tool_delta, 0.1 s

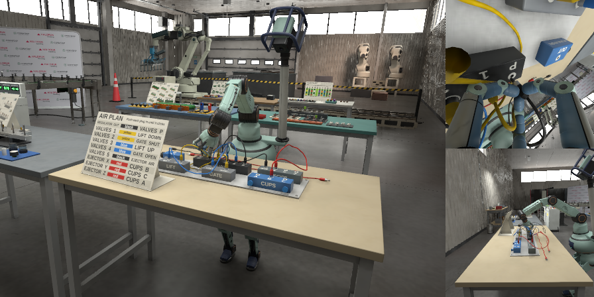R -93 423 1557, -37 74 56, -45 -67 59, 9, tips 0 -10 130, 13 6 132, -13 6 133. Base. Camera 510, 1 25 97, 100 -3 0

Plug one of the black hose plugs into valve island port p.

R500502504494497497491t500502500i492497495m510496494 B500500500
